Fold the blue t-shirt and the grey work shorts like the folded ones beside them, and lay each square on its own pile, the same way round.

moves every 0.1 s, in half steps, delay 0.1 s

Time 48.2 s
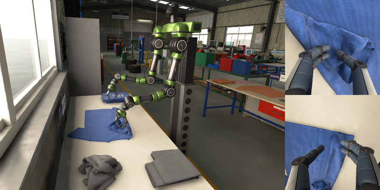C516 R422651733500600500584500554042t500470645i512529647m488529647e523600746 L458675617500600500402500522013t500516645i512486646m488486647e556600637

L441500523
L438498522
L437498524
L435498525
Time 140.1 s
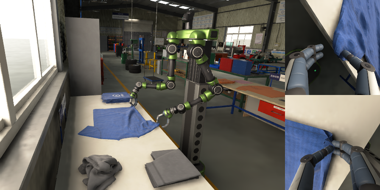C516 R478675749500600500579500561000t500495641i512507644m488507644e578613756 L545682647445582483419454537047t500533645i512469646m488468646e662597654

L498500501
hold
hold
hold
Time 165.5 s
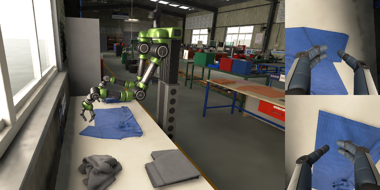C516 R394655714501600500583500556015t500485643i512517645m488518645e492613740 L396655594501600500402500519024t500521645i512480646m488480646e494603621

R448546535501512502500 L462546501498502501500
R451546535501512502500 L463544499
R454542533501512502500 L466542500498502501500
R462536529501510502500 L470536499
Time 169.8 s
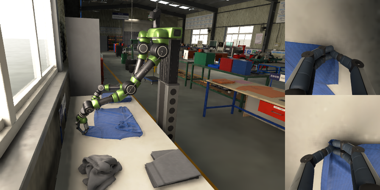C516 R382680726505600502590495544000t500495640i512508644m488507644e480611740 L388680591505600499403505524000t500502639i512494643m488495644e478591615

hold
Rt500520488 Li500517491m500518490
Rm500483491 Lt500482489m500519490
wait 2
R503494500500498503500 L504490502500500503500
R506488501498496507500 L507478502499502506500i500518491
R510480502496494511500i500481490 L510464502499502511500
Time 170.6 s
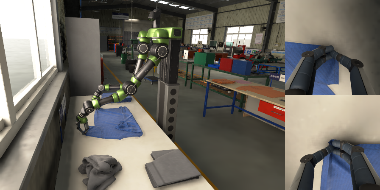C516 R382680726504600502590495544000t500495641i512508644m488507644e482611740 L388680591505600499403505525000t500502639i512494644m488495644e479593616

R511474504495494512500 L511452504497504515500
R511470504496494514500 L514446504498504517500t500484490
R511470504496494514500 L514446504498504517500
R511474504495494512500 L510452502499504514500
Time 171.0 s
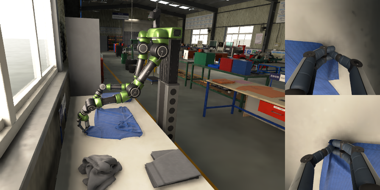C516 R383676726498600500588502547000t500495640i512508644m488506644e487612740 L389673592497600498404498526000t500499639i512498643m488497644e488599619

R508478504496494511500 L508460501497502513500m500517490
L506472501
R503492500498498504500
hold
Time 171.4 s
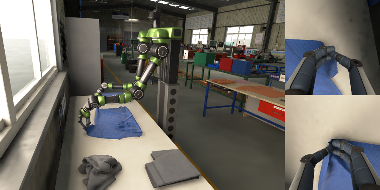C516 R384673727492600498587508550000t500495640i512508644m488506644e490613741 L390667592491599496404492528000t500499639i512498643m488497644e493602620

L501496502
L501498502
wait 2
R504494502 L507488502500500503500
R507492502500498503500 L511476504
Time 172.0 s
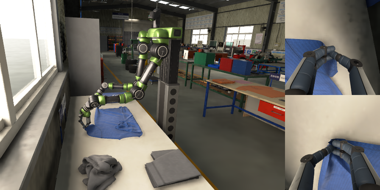C516 R384673727492600497586508549000t500495640i512508644m488506644e490613741 L390666592490599496404492528000t500499639i512498643m488497644e493602620

R508490504 L517466504499500506500
R510488502498496504500 L521460506499500506500
R510488502 L525456508498500507500
R513486503498496504500 L528454508498500507500
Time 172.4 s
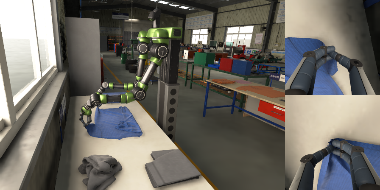C516 R385671727490599497586510551000t500495640i512508644m488506644e492613741 L392661592487599496405489528000t500499639i512498643m488497644e498605622

R513486503499496506500 L530454509498500507500
R514486504 L535454510498500507500
R514486504499496506500 L539452512496500508500
R515488506 L543452514496500508500
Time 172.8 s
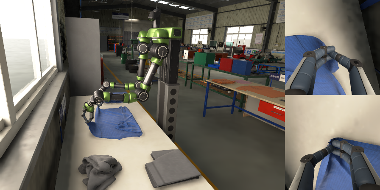C516 R387669727488599496584512552000t500495640i512508644m488506644e495613741 L397654594484598495405486528000t500499639i512498643m488497644e504607624

R517488504499496506500 L547454516496500508500
R518488506499496506500 L551456518498500510500
R519488505499496506500 L555458517498500510500
R519488505499496506500 L559460519498500510500
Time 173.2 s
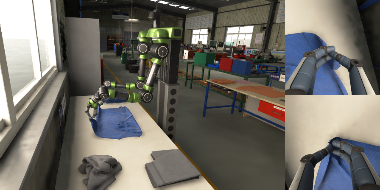C516 R389668728485599496583515554000t500495640i512508644m488506644e499613741 L404647596478597493406481528000t500499639i512498643m488497644e513610628

R518490506499496506500 L562464519496500508500
R519492508499496506500 L563468520496500508500
R519492508499496506500 L565470522496500508500
R521492506499496506500 L565474522499500508500
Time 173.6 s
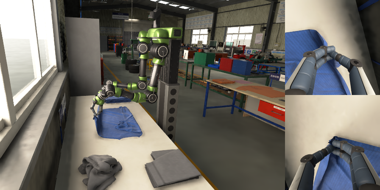C516 R392666729483598495581517556000t500495640i512508644m488506644e502613741 L412642599474596491407478528000t500499639i512498643m488497644e521612631

R519494505499496506500 L566478521499500508500
R519494505498496504500 L566482521499500508500
R518496506498496504500 L566486521496500508500
R519496508498496504500 L563490520496500508500
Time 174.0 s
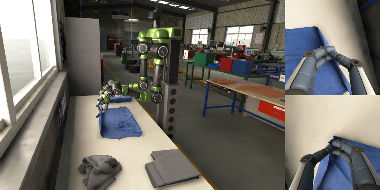C516 R395665730480598494579520557000t500495640i512508644m488506644e507613741 L423638603469595490408473529000t500499639i512498643m488497644e535613636

R518498506499496506500 L563494520496500508500
R518498506499496506500 L561496520498500507500
R517500504 L556498518498500507500
R517500504500496503500 L552502516498500507500
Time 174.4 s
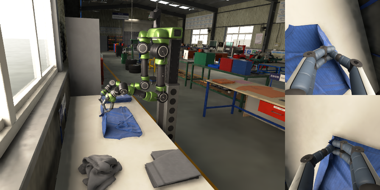C516 R397665731477597493578522559000t500495640i512508644m488506644e510613741 L433637606465593488409469529000t500499639i512498643m488497643e546612641

R515500503500496503500 L548504515
R514500504 L544504513498500504500
R511500504500498503500 L532502510498500504500
hold
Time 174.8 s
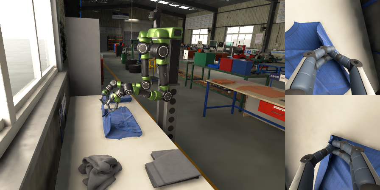C516 R399665731476597492576523560000t500496640i512508644m488506644e512612741 L440638608462592488410467530000t500499639i512498643m488497643e554611645

hold
hold
hold
hold
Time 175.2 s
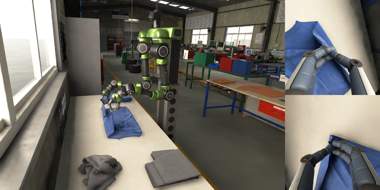C516 R400665731476597492576524561000t500496640i512508644m488506644e513612740 L441638609461591487411466530000t500499639i512498643m488497643e555610646

R500498500 L500500500
R497498500 L497500500 B498500500
R493498498 L493500498 B496500500
R490498498 L490498498 B494500500
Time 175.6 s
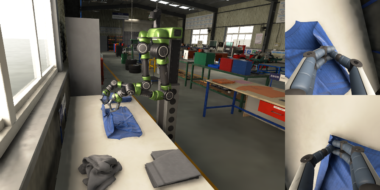C516 R400665731476597492576524561000t500496640i512508644m488506644e513613741 L441638609461591487411466530000t500499639i512498643m488497643e556610646

R485498497 L487498497 B493501500
R482498497 L482498497 B491501501
R476498496 L476498493 B490501501
R472498494 L471498493 B488500501
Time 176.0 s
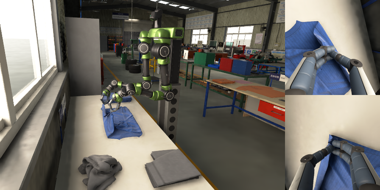C516 R400665731476597492576524561000t500496640i512508644m488506643e513613742 L442638609461591487411466530000t500499639i512498643m488497643e557611645

R469500494 L469498494 B487501500
R466498494 L466498494 B486501500
R466498494 L465498492500502500500 B486501501
R465498492 L461498491 B485501501
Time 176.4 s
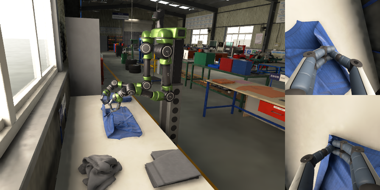C516 R401665732476597492576524561000t500496640i512508644m488506643e514613744 L443638609462591487411466530000t500499639i512498643m488497643e557612644

R460498492 L460500492 B485501501
R460500492500502500500 L457498492 B484501501
R458498493 L458500493 B484501501
R460498492 L457498492 B483501500
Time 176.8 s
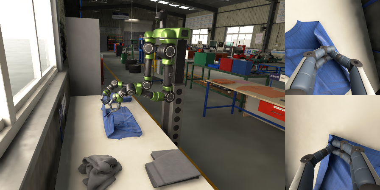C516 R401666731476597492576524561000t500496640i512508644m488506643e514613745 L443638609462591487411467530000t500499639i512498643m488497643e557613643

R460496492 L458498490 B483501500
R460498492 L458498490 B484501501
R462498492 L460498492 B485501501
R461498491 L460500492 B485501501
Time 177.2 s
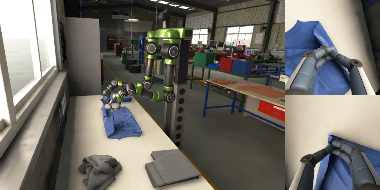C516 R401665732476597492576524561000t500496640i512508644m488506643e514613747 L443638609462591487411467530000t500499639i512498643m488497643e558613642

R462500492 L461498493 B486501501
R466498494 L465498492 B487501501
R469498494 L468496493 B488501500
R472498494 L471498493 B489500500
